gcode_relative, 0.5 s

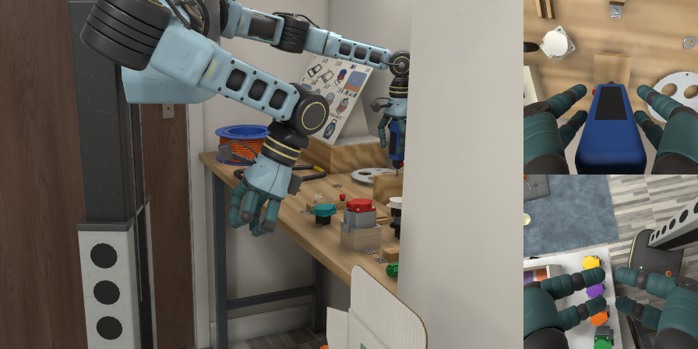R 202 -374 196, -43 -10 -90, -23 97 0, 9, tips 19 -13 109, 19 12 109, -19 13 109, -19 -13 109. L 562 402 158, 0 0 -100, -48 88 0, 58, tips 18 38 131, 19 -36 130, -19 -38 131, -19 38 131. Base. Camera 293 -1351 575, -6 96 -28, 100 6 -1

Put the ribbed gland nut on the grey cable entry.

T2 G91 G1 X-0.3 Y0.7 Z13.8 A0.0 B0.0 C0.0 S61.8
T2 M100 (thumb) 0.4 -1.5 0.1
T2 M100 (middle) 0.0 1.4 0.0
T2 M100 (ring) 0.0 -1.3 0.1
